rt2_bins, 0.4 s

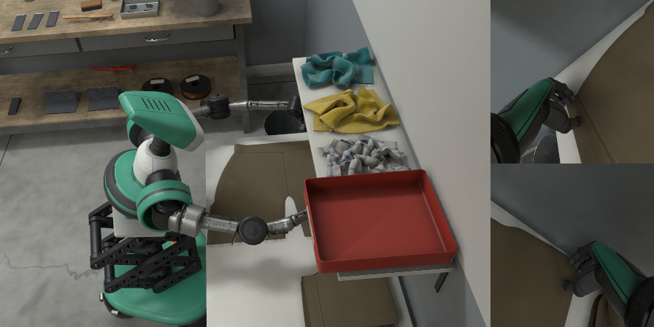R 803 -345 796, 0 -1 -100, 98 -18 0, 35, tips 15 22 124, 21 72 125, 4 72 125, -12 73 122, -28 75 109. L 773 94 797, 1 0 -100, -98 18 -1, 35, tips 15 -22 124, 21 -72 125, 4 -72 125, -12 -73 122, -27 -75 109. Base. Camera 205 -1218 2241, 12 66 -74, 97 -24 -6

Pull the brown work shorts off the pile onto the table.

0 128 128 128 128 128 128 186 128 132 128 128 125 128 128 125 127 128 124 128 128 124 128 128 128 128 128 128 128 188 128 123 128 128 131 128 128 132 128 128 132 128 128 132 128 128 128 128
